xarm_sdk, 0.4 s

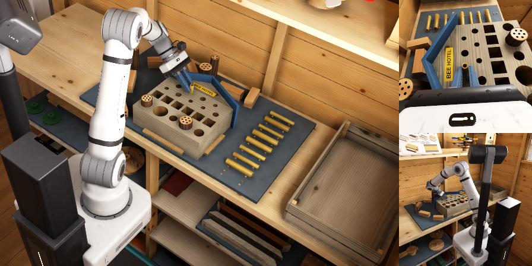R 529 30 1001, 0 -71 -70, -100 -1 2, 13. Base. Camera -523 -658 2049, 60 36 -71, 58 -81 9
arm.set_servo_cartesian([528.7, 29.6, 1000.6, 178.6, -45.4, -88.2])
arm.set_gripper_position(104)
base.move(0.0, 0.0, 0.0)

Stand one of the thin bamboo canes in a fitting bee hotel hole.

arm.set_servo_cartesian([528.2, 28.9, 995.8, 178.9, -45.5, -88.4])
arm.set_gripper_position(181)
base.move(-0.2, 0.0, 0.0)
